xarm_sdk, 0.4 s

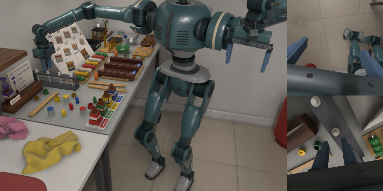R 419 -610 118, 0 0 -100, -100 -2 0, 26. L 305 396 373, 0 0 -100, 0 -100 0, 110. Base. Camera 1174 568 753, -70 -48 -53, -57 82 1
right.set_servo_cartesian([419.0, -610.3, 118.2, 179.9, 0.2, -88.9])
right.set_gripper_position(197)
left.set_servo_cartesian([304.6, 396.2, 372.9, -180.0, -0.1, 0.1])
left.set_gripper_position(850)
base.move(0.0, 0.0, 0.0)

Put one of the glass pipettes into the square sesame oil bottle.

right.set_servo_cartesian([416.1, -623.9, 118.2, 180.2, -0.5, -89.4])
left.set_servo_cartesian([304.7, 396.3, 372.7, -180.0, 0.0, 0.1])
base.move(-0.1, 0.0, 0.0)
